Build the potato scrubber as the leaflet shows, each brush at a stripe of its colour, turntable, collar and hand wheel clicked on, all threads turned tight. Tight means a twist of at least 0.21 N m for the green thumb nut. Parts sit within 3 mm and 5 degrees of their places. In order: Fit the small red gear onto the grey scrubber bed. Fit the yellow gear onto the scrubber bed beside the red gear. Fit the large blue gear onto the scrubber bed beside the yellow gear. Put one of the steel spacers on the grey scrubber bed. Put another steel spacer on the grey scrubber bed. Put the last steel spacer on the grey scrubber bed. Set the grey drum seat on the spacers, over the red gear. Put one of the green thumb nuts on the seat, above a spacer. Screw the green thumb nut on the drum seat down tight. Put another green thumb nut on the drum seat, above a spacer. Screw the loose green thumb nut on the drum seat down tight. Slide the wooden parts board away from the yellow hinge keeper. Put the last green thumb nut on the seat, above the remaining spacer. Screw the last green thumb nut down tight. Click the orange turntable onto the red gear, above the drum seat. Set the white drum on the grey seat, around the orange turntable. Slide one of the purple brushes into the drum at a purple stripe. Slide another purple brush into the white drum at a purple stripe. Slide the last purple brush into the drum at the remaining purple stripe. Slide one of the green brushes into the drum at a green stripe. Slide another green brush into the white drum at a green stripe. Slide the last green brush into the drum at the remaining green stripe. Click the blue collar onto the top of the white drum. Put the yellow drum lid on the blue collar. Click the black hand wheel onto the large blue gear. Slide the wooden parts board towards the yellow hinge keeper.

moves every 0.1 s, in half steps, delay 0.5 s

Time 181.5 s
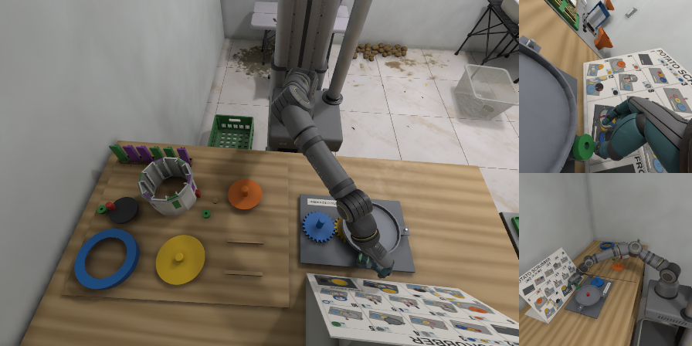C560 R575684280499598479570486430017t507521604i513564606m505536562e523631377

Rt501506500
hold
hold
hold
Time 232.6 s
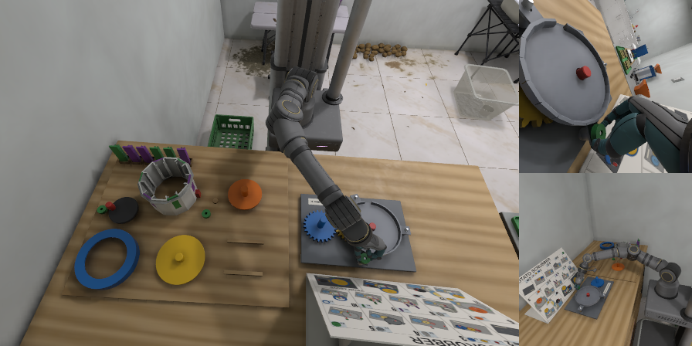C560 R573685288496594467599500489010t510524604i514555604m505536560e518638376

Rt518546469i507460473m500500498
hold
hold
Rt520546468m500501498
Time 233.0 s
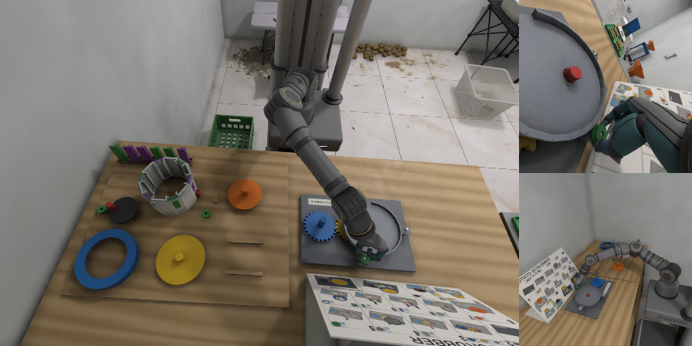C560 R574686288489594469594500467009t505524604i515554604m505536557e518632378

R498498500500500500500
hold
hold
Rt521546467i508460473
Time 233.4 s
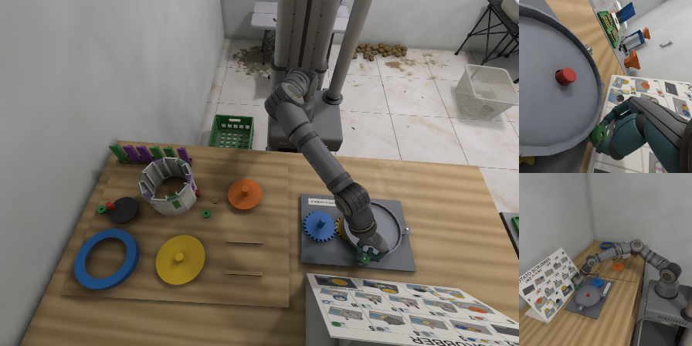C560 R574686288487594469591499458008t503524603i515554604m505536554e518630379

R500498500t520543474i506463477
Rt509520494i501483494
Rt499500500i501500500
Rt500500499i500501500
Rt500499499i500502500
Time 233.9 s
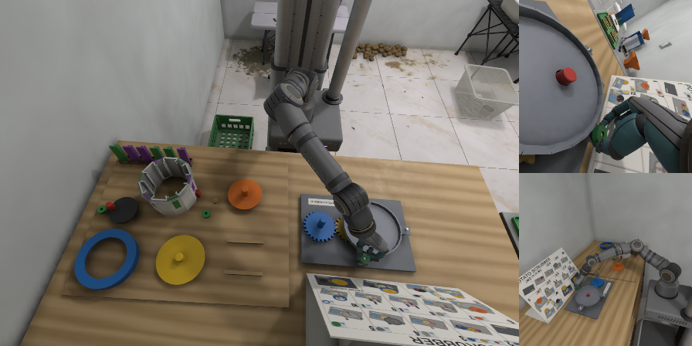C560 R574686288488594469591498459009t504524604i515554604m505537553e518630379

Rt501499499i500502500
R498500500t502497500i500504501m500500501
Rt506490501i498511501m500499504
Rt508491501i497513501m500500505
Rt507495501i498508500m500500505
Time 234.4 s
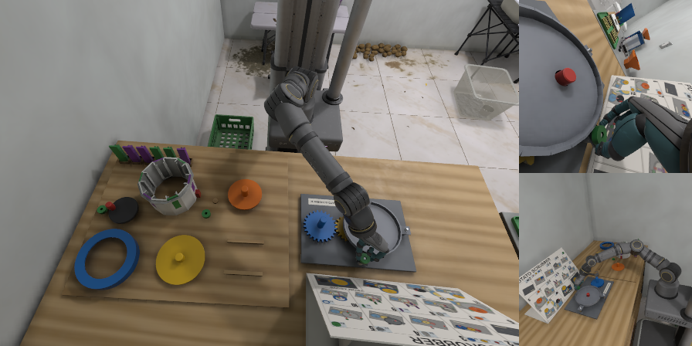C560 R574686288487594469591499459013t503521603i516556604m505537553e518630379

Rt504500500i498501500m500500505
Rt502502500i499497500m500500504
Ri499496500m500500503
Ri500497500m500500502
